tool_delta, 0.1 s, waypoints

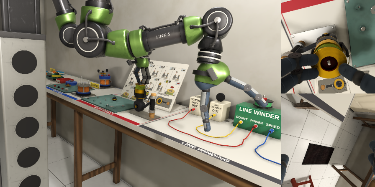R 250 154 539, 52 82 -24, 81 -56 -14, 126, tips 0 -75 146, 12 74 147, -12 74 147. L 14 187 1102, 2 100 5, -47 -3 88, 28, tips 0 24 129, 12 -22 130, -12 -21 131. Base. Camera 338, 1 21 98, 100 -7 0

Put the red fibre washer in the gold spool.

R500500500500500498500i500500500m500500500 L500500500499501500480t500487493i500510496m500509496 B500501500
